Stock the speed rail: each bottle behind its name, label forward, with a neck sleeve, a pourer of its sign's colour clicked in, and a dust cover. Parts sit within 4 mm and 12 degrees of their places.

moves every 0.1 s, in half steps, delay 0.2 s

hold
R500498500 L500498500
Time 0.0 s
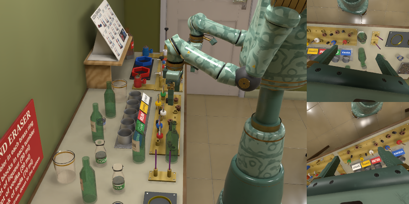C530 R554679660500600501474501403110e624639646 L524675574500600500474500404110e586636540

Re495510492 Le503510510
Re493520485 Le503520516
Re491522484 Le504522517
R500500500 L500500500
hold
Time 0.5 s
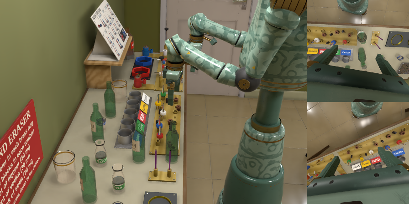C530 R554679660500600500474501403110e623641644 L524675574500600500473500404110e586638541

hold
hold
hold
Re504504518
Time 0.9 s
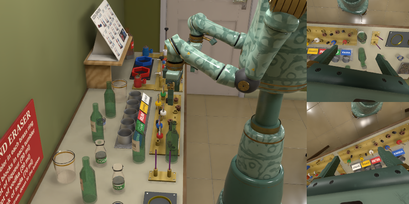C530 R554679660500600500474501403110e622642643 L524675574500600500474500404110e586640543

Re510504553
R500498500e511500579
Re509492591
R503500499e505484594
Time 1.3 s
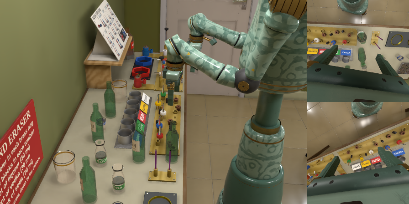C530 R554679660500600501474501403110e623643648 L524675574500600500473500404110e586640543

Re500476596
R501500496e494468594
Re487460591
R501500498498498499500e483456585
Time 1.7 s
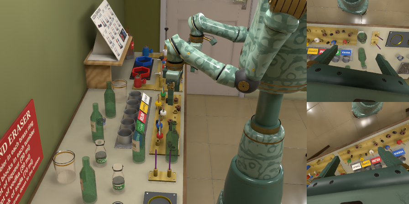C530 R554679660500600501474501404110e624639668 L524675574500600500473500404110e586640543

R502492501e481456572 L502498490500498500497
R502462501e483464551 L499494463500490500500
R503430499 L498492433500484500495
R501410498498500499500 L497490411500478500500
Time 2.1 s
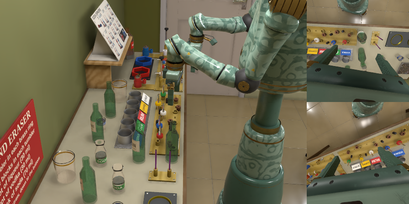C530 R554679660500600501474501403110e621631686 L524675574500600500474500403107e587640543

R501396498 L496488398500476500496
R500392500 L495488395500474500500
R502394505e459428551 L493488393498474499495e501502481
R514398518e478424554 L495488393498474499500e494502481
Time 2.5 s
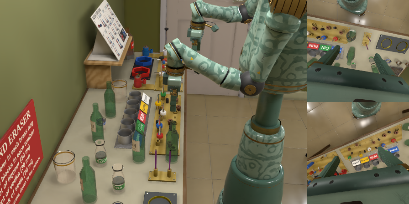C530 R554663660500600501474501403110e615622695 L523673559500600501487501401098e590642540

R530412533e506426558 L495488395498474499496e489500483
R550434555e543438557 L495488395498474499500
R562456573e576448554 L495486393498474499495
R568472581e596458547 L496486396497474501500e469492497
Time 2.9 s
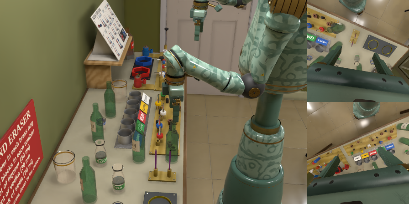C530 R557639663500600501474500403110e611606707 L522670532500600501509501400089e589642536

R570480582e606458536 L496486396497474501496e462490499
R569488584e615450530 L495486395500474500500
R565494578e609432524 L494488402500476500495e459486474
R553496558501500498500e585418519 L495490423498480499500e467488481
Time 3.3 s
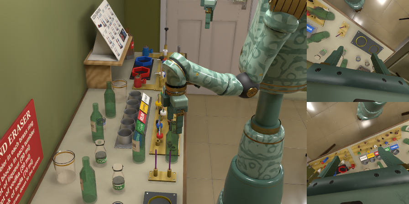C530 R571631680500600500474500404110e631596717 L521668509500600500529500404080e583640534

R538498540e556400515 L496492447498486499500e475490486
R530498535e534346513 L495494456498490499500e480492486
R527498536e517322500 L495494456498490499500e480492484
R528498538 L495492440497484501496e476490472
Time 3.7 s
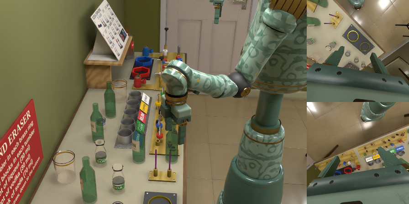C530 R583630693500600500474500403110e649578722 L520666492500600501543501410075e575637530

R534498541 L496490415499478502500e475486448
R530496533 L495488400500476500495e476480427
R517496517 L495486395500474500500e480476416
R505500504 L495486395500474500496
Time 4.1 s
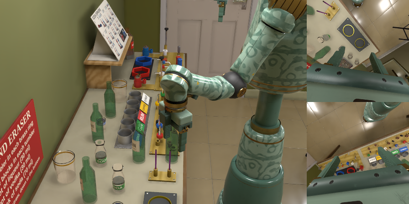C530 R589630702500600500474500403110e653548720 L518664478500600500553500415071e569635523

L493488395497474501500
L492486397497474501495
L494486397499474502500
L497488407499478502500
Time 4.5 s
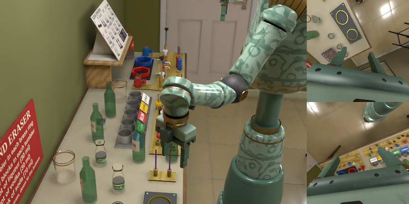C530 R591630704500600500474500403110e655544718 L517662455500600500569500428062e566628504

L497490424498482499500
L497494452498488499500
L499496480
L499498497499500502497
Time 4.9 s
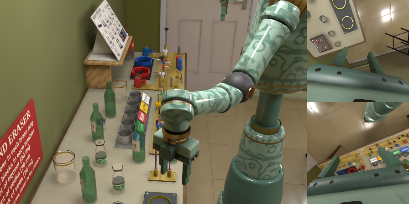C530 R591630704500600500474500403110e655544719 L516659437500600501579500439057e564618487

L500498500499500502500
hold
hold
hold
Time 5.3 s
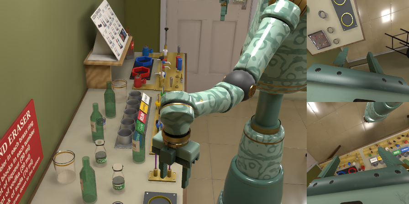C530 R591630704500600500474500403110e655544719 L516659432500600500582500442054e564616485

hold
hold
hold
hold
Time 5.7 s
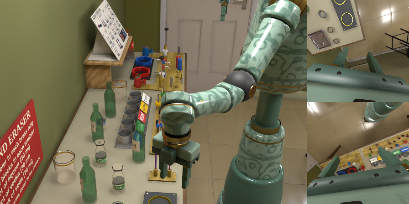C530 R591630704500600500474500403110e655544719 L516659432500600500582500442054e564616485

R500506500e496496499 L500508500e499508502
R500520500e491498496 L500520500e493520508
R500534500e489510494 L499534502e486534514
R500544500e489520496 L499546502e486542514
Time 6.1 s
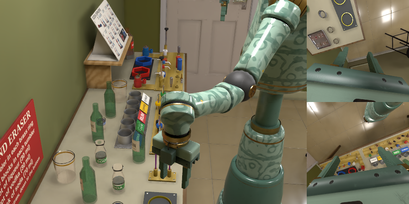C530 R591631704500600500474500403110e655544718 L516659432500600500582500442054e564616485

R500552500e486528497 L499554502e489544513
R500548500e488528498 L500548500e490540509
R500540500e493526497 L500540500e490538509
R502538501e493526495 L501538498e490538509
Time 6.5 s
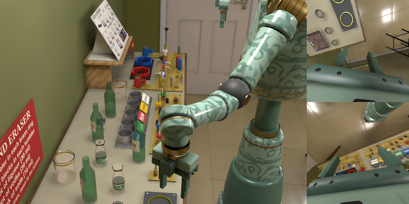C530 R591641704500600500474500403110e652548718 L516669432500600500582500442054e562625487

R500542500e493528495 L502542501e490540509
R500540500e493528497 L500540500e490538509
R500538500e493526495 L500538500e488536508
R502538501e493524495 L500538500e488536508
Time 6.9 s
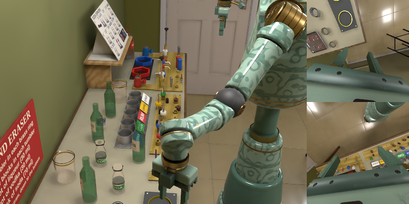C530 R591650704500600500474500403110e650555717 L516679432500600500582500442054e560634489

R501538498e491524495 L500538500e488536510
R500534500e490520492 L500534500e485534511
R500526500e493514489 L500526500e480532514
R502514501e495502490 L502514501e480516514
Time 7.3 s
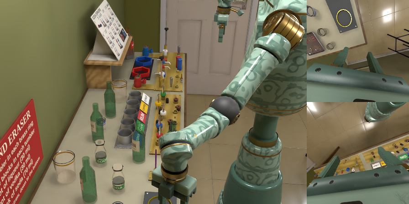C530 R591658704500600500474500403110e648560716 L516686432500600500582500442054e557642491

Re496496494 Le488500508
hold
hold
hold
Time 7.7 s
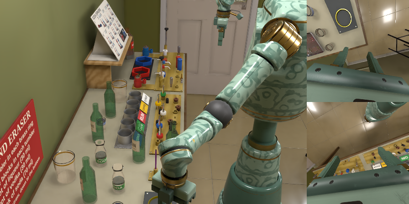C530 R591662704500600501474501403110e646562714 L516691432500600500582500443054e553645494

hold
L500500500 B501499500
B504498498
B508496497
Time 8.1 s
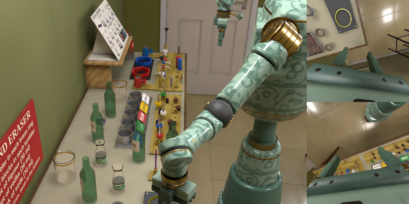C530 R591662704500600500474500403110e646562714 L516691432500600500582500443054e553645494

B512493496
B516491494
B519489492
B522488492
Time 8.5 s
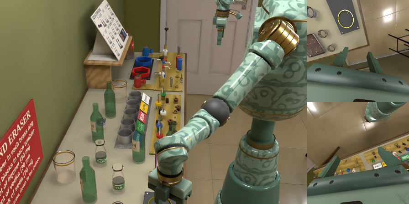C530 R591662706500600501474501404110e645562717 L513691435500600500582500442054e550645497

B524486491
B526484490
B529483489
B531483488
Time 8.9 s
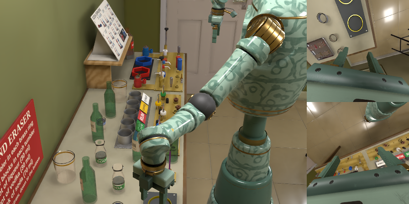C530 R585662715500600500471500404110e640562724 L501691446500600500580500440054e540645506

B532482488
B533481488
B533481488
B534480487
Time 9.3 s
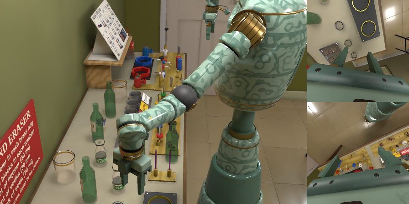C530 R579662728500600500468500405110e634562734 L485691462500600500578500437054e527645521

B532481487
B532482488
B531483489
B529483489
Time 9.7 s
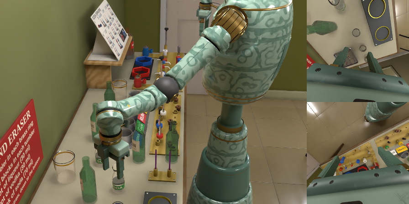C530 R573662742500600500464500407110e628562746 L469691480500600500575500434054e512645537

B526484490
B524486491
B521488492
B519490493
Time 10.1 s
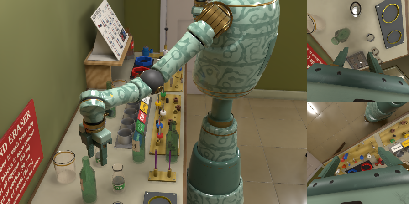C530 R568662753500600500461500408110e623562757 L456691494500600500573500432054e501645551

B515492494
B512494495
B508495497
hold
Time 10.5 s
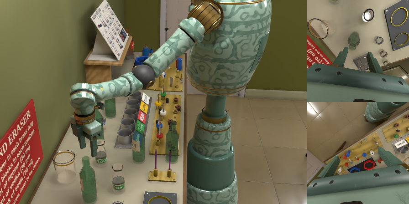C530 R564663762500600500459500409110e620562763 L446691506500600500571500430054e493645560

hold
hold
hold
hold
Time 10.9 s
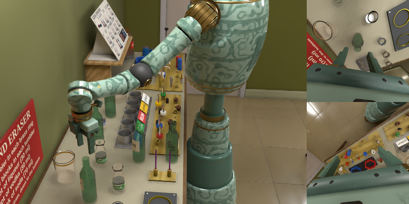C530 R564663764500600500458500409110e620562765 L444691509500600500571500430054e491645563

hold
hold
hold
hold
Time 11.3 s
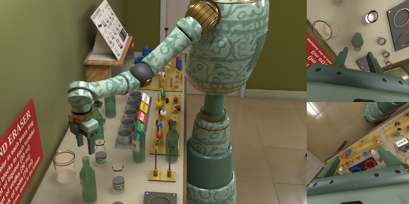C530 R564662764500600500458500409110e620562765 L444691509500600500571500430054e491645563

hold
L500502500
L496522499
L493544495
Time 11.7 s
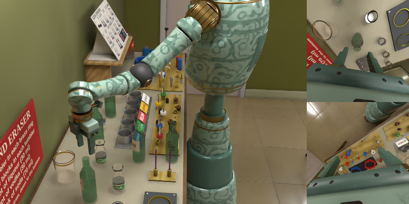C530 R564662764500600500458500409110e620562765 L444691509500600500571500430054e491645563

L496552494
L498550495500500500500
L498546499
L500536500
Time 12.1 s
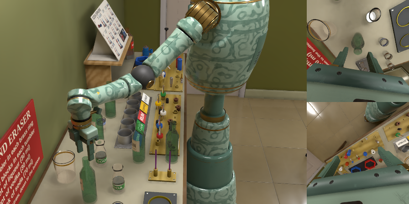C530 R564662764500600500458500409110e620562765 L443699508500600500571500430054e494646560

L500520500
hold
hold
L500498500500500500460
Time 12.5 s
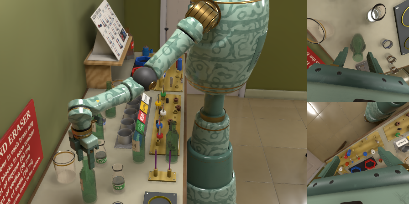C530 R564662764500600500458500409110e620562765 L443707508501600500571500430054e495646557

L500500500500500500460
L500500500500500500467
hold
hold
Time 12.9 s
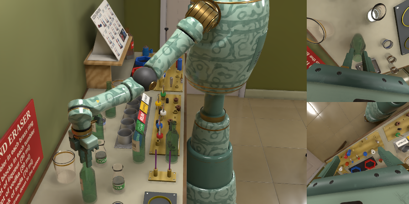C530 R564662764500600500458500409110e620562765 L443707508500600500571500430025e495646557

hold
Le507504492
Le518506481
L501498498e526506471
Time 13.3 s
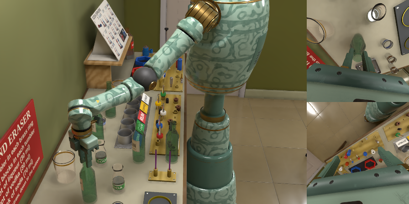C530 R564662764500600500458500409110e620562765 L443707508500600500571500430025e495646557

L501498496e527502468
Le526498465
Le526494465
Le524490464
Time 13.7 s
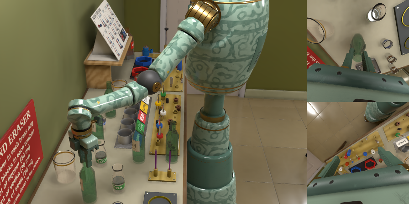C530 R564662764500600500458500409110e620562765 L443707508501600500571500429025e500647552

Le523486462
Le520480463
Le516476463
L499498497e513470466
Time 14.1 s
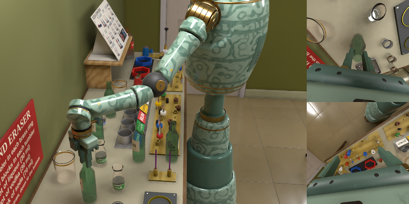C530 R564662764500600500458500409110e620562765 L443707508501600500571500430025e505645544

Le510468467
Le509466469
L500494500e507464471
L500470500500510500500e511464470
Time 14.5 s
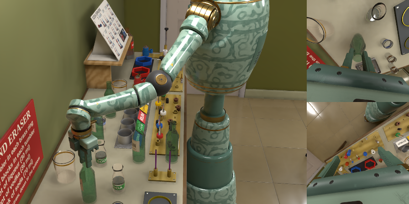C530 R564662764500600500458500409110e620562765 L443707508501600500571500430025e508639536

L499440497499522502500e518468468
L501416498499530502500
L500400500500534500500
L500400504500538500500
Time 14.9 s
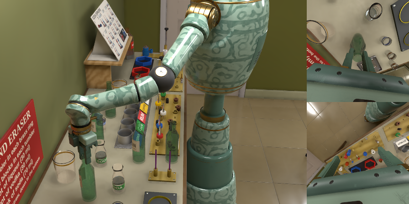C530 R564662764500600500458500409110e620562765 L443701508500600500565500424025e510632529

L502404511500538500500
L508422524500538500500
L512436541500540500500
L519454558500538500500
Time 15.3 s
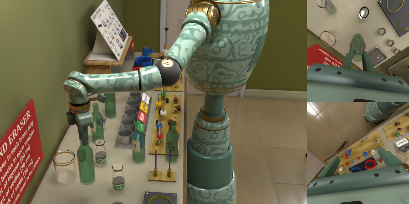C530 R564662764500600500458500409110e620562765 L443681509500600500543500410025e514622523

L521468568500538500500
L526478578500538500500
L528488585502536501500
L529494592502538501500e513514500
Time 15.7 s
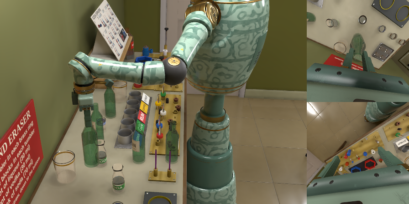C530 R564662764500600500458500409110e620562765 L447671521501600500514500401025e519621520

L531494595500540500500e506510502
L530496597502538501500
L528496596501536503500
L528496596501538503500
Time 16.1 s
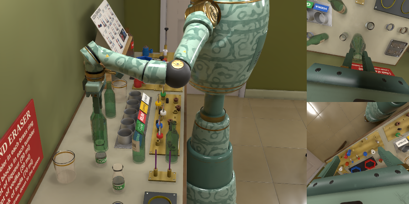C530 R564662764500600501458501409110e620562765 L454670541501600500486500401025e522623520

L528496596502538501500
L528496600502538501500e463474507
L527494600501538503500e455470513
L527494593501538503500e453490523
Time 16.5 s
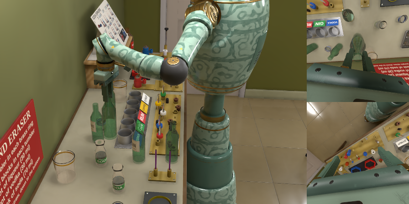C530 R564662764500600500458500409110e620562765 L460670560501600500462500408025e518620520

L527494592502536501500e457532535
L524496596502536501500e453562551
L520496601501538503500e448566564
L517496603502538501500e447558572
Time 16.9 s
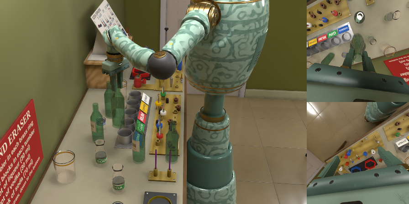C530 R564662764500600500458501409110e620562765 L467670581501600499438500422025e509619524

L515496602502538501500e447548578
L513498601502538501500e447540583
L511498602502536501500e450532588
L510498604502538501500e449514590
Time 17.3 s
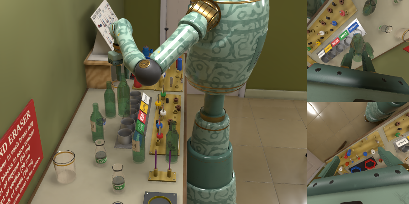C530 R564662764500600501458501409110e620562765 L472669605501600499416500446025e497632540

L507496601503538499500e453500585
L507498601503536499500e458498589
L506498603502536501500e465498594
L506498603502538501500e473496595
